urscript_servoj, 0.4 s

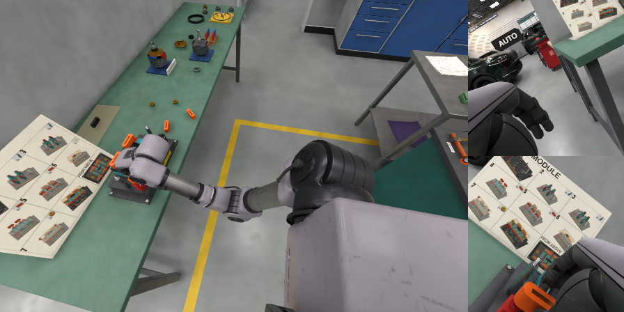R joints 21 1 108 2 -81 1, 588 -271 936, 18 2 -98, 98 0 18, 14, tips 15 32 124, 22 62 125, 5 62 125, -12 42 56, -28 39 51. L joints -57 8 135 -1 -23 18, 229 276 798, 30 -14 -94, -95 -10 -29, 42, tips 15 -18 124, 23 -75 125, 5 -75 125, -13 -76 122, -34 -76 109. Torso joints 429. Base. Camera 173 -67 1527, 10 -51 -86, -98 -19 0
servoj([0.3589, 0.0147, 1.8852, 0.0280, -1.4147, 0.0088]) # right
rq_move(217) # right
set_thumb([0.015, 0.032, 0.124]) # right
set_index([0.022, 0.062, 0.125]) # right
set_middle([0.005, 0.062, 0.125]) # right
set_ring([-0.012, 0.042, 0.056]) # right
set_little([-0.028, 0.039, 0.051]) # right
servoj([-1.0002, 0.1467, 2.3495, -0.0127, -0.3978, 0.3099]) # left
rq_move(144) # left
set_thumb([0.015, -0.018, 0.124]) # left
set_index([0.023, -0.075, 0.125]) # left
set_middle([0.005, -0.075, 0.125]) # left
set_ring([-0.013, -0.076, 0.122]) # left
set_little([-0.034, -0.076, 0.109]) # left
set_torso([0.429])
set_base([0.000, 0.000, 0.0000])

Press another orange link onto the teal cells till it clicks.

servoj([0.3355, 0.0149, 1.8651, 0.0277, -1.3699, 0.0079]) # right
rq_move(255) # right
set_thumb([0.018, 0.061, 0.112]) # right
set_index([0.021, 0.048, 0.120]) # right
set_middle([0.005, 0.050, 0.119]) # right
set_ring([-0.011, 0.041, 0.057]) # right
set_little([-0.027, 0.039, 0.052]) # right
rq_move(143) # left
set_middle([0.005, -0.074, 0.125]) # left
